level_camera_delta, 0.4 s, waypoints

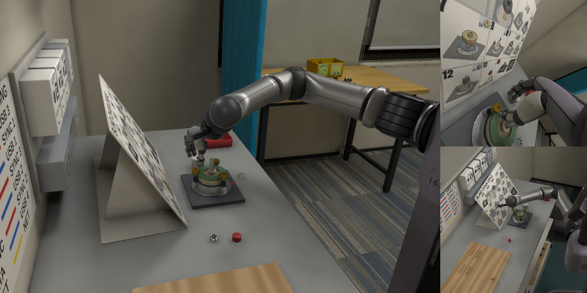R -47 438 840, -7 99 11, -48 -13 87, 30, tips 13 18 104, 20 61 105, 5 61 105, -8 34 56. Base. Camera 546, 2 43 90, 100 -4 0

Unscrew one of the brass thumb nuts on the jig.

R500524500500500500493t501506499i500497500m500497499r500500500 B500500500
